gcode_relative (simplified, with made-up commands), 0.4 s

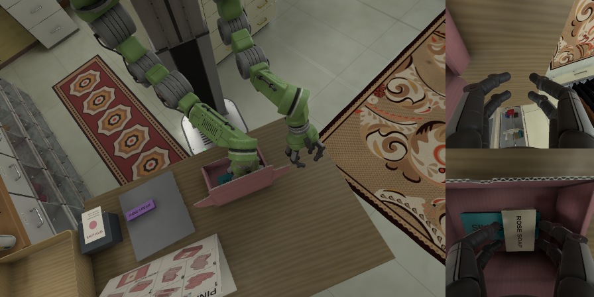R 608 24 921, 0 0 -100, 1 100 0, 63, tips 18 -40 146, 18 40 146, -18 40 146, -18 -40 146. L 664 226 1006, 40 14 -91, -1 99 14, 30, tips 18 23 147, 18 -23 146, -18 -23 146, -18 23 147. Base. Camera 837 -42 1771, -39 2 -92, 37 92 -13

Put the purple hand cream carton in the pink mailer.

T1 G91 G1 X-4.7 Y-33.2 Z59.2 A0.2 B-6.6 C-0.4 S61.6
T1 M100 (thumb) 0.0 1.6 0.0
T1 M100 (index) 0.0 -1.7 0.0
T1 M100 (middle) 0.0 -2.3 0.0
T1 M100 (ring) 0.0 1.7 0.0
T2 G91 G1 X0.3 Y0.4 Z-0.3
